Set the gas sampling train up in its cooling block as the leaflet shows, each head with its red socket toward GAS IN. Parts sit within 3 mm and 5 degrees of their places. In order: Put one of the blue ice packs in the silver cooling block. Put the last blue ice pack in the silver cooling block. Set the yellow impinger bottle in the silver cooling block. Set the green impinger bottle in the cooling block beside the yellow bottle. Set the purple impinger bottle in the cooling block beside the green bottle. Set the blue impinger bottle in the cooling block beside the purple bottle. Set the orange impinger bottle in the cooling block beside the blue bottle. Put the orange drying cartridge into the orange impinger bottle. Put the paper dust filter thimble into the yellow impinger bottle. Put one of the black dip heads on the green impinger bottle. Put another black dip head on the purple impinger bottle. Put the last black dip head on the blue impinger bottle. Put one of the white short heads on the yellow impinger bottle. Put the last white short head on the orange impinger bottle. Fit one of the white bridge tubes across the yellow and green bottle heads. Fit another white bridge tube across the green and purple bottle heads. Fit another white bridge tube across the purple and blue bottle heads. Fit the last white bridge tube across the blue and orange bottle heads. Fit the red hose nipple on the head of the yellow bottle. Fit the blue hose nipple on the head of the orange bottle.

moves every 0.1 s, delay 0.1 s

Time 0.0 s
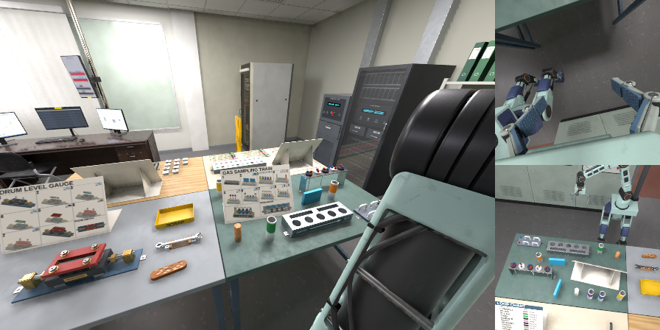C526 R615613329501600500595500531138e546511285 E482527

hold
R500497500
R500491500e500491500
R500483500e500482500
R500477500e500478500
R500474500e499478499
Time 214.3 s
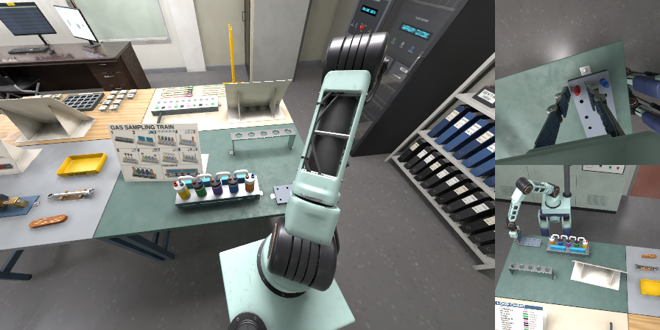C552 R582677366500600500512500401029e547532338 E484552

hold
hold
hold
hold
hold
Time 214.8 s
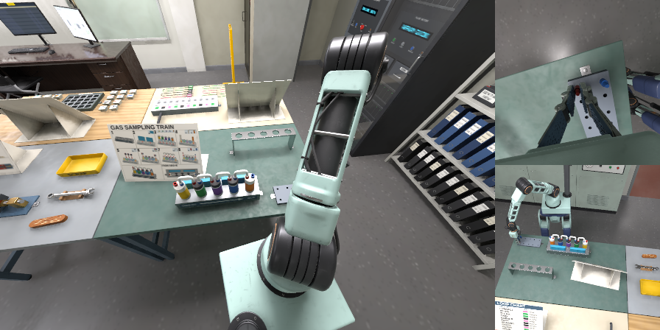C552 R582677366500600500512500401013e547532338 E484552

R500491500
R499480500
R496466500
R490457500
R477455500
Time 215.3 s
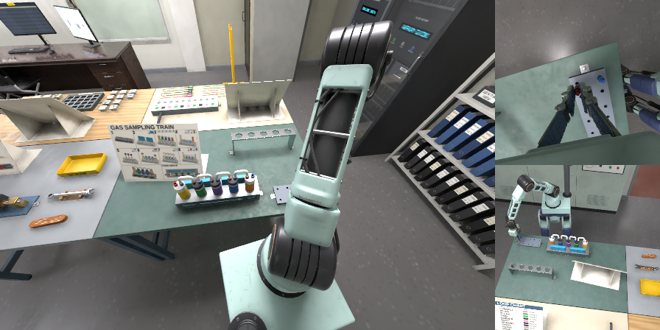C552 R581666366500600500512500401013e540523331 E484552

R465461500
R455470499
R449478499
R447482500
R447484500
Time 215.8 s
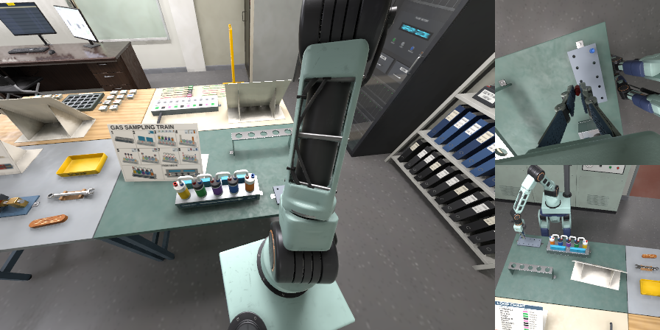C552 R556648366501600500512500401013e523511318 E484552

R447484499500499501500
R446483499
R446483499
R447484500499500500500
R447484499
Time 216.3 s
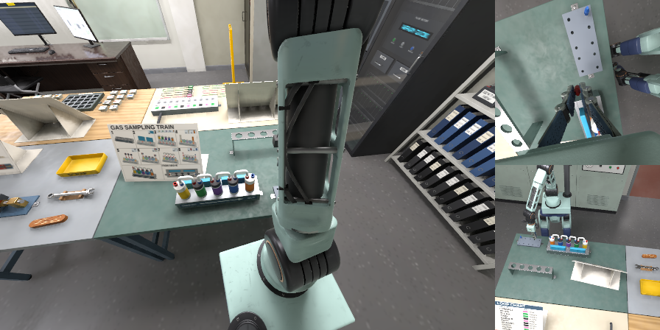C552 R526638366501600500512500401013e512506305 E484552

R447484500
R447483500
R447484499
R447485499
R447485498500499501500
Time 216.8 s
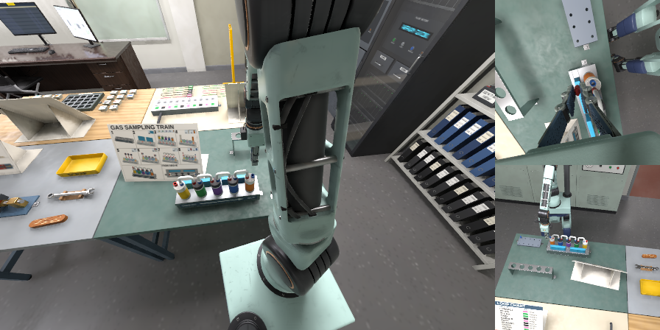C552 R500630365501600500512500401013e506504298 E484552

R446485496
R447487494
R447488492
R446489491
R447490489
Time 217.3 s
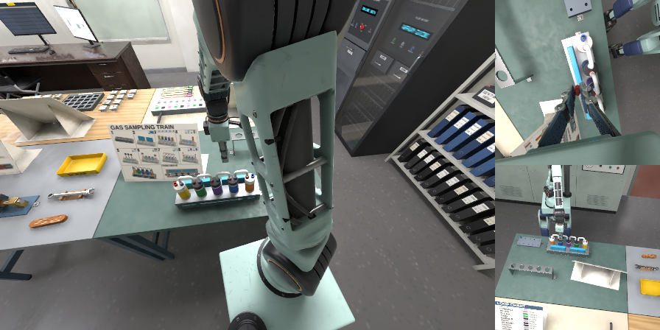C552 R470623362501600500513500401013e499505294 E484552

R447492486
R448494484
R448495481
R449497478
R451501477
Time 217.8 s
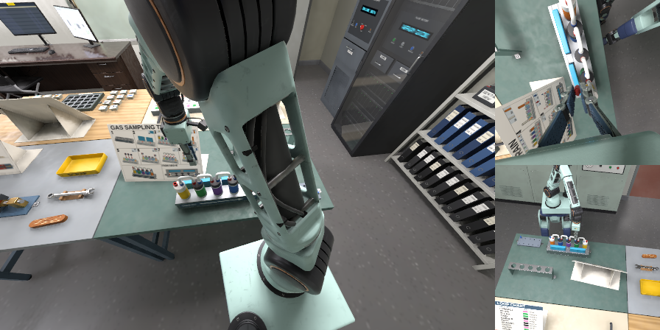C552 R441619353501600500513500401013e489508293 E484552

R460516479
R469529484
R483531491
R494525496
R500514499
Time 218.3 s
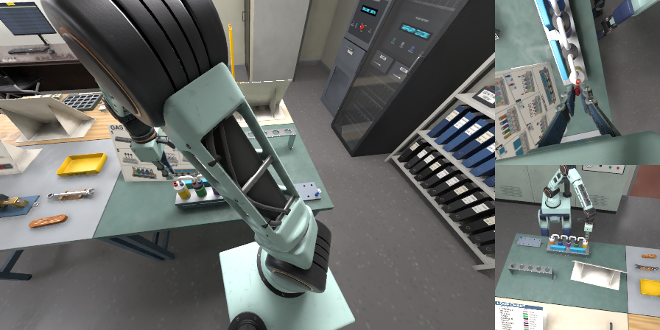C552 R424630344501600500513500401013e479514294 E484552

hold
R500500500
R500500500
hold
hold
hold
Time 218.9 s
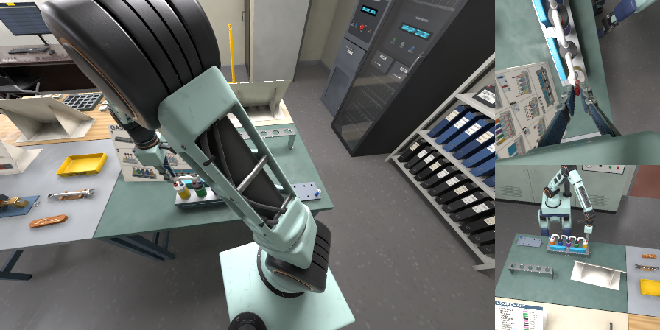C552 R424632344500600500513500401013e478514294 E484552

R500501500
R499503500
R499505500499500500500
R499506500
R500506500
R500506500
